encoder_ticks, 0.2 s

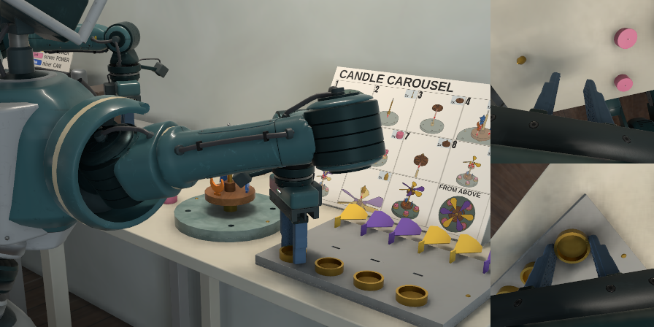R joints 121 63 -125 128 -84 76 -95, 355 -258 14, 1 0 -100, 43 90 0, 46. L joints 129 61 -116 118 -70 90 -152, 379 266 116, 0 0 -100, -42 -91 0, 34. Torso joints 264. Base. Camera -432 -1010 496, 64 71 -29, 74 -67 -1
3424,2767,624,3501,1093,2917,971,46,3514,2747,733,3396,1250,3074,320,34,264,0,0,2048

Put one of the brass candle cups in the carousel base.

3423,2768,625,3500,1093,2917,970,36,3514,2747,733,3396,1249,3074,320,34,264,0,0,2048
